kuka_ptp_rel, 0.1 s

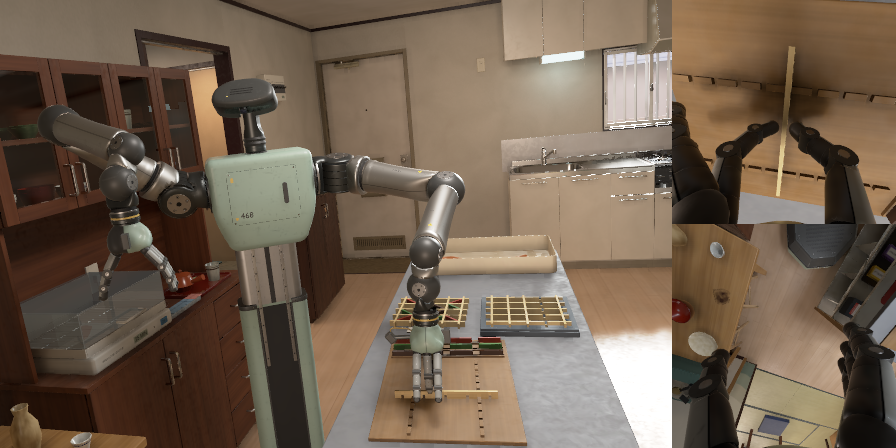R joints -23 134 30 120 -67 33 57, 444 -327 356, 0 0 -100, 0 100 0, 126, tips 0 -75 145, 23 74 147, 0 74 147, -23 74 147. L joints 80 46 -102 87 -63 -8 105, 568 286 43, 10 -5 -99, -90 42 -11, 11, tips 0 15 144, 23 -103 129, 0 -13 146, -23 -102 129. Torso joints 831. Base. Camera 1659 -128 687, -96 20 -20, 23 97 -11

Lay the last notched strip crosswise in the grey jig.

L: PTP_REL {A1 -0.24, A2 -0.07, A3 -0.04, A4 -0.11, A5 0.24, A6 -0.12, A7 -0.06}
L: GRIP(9.7)
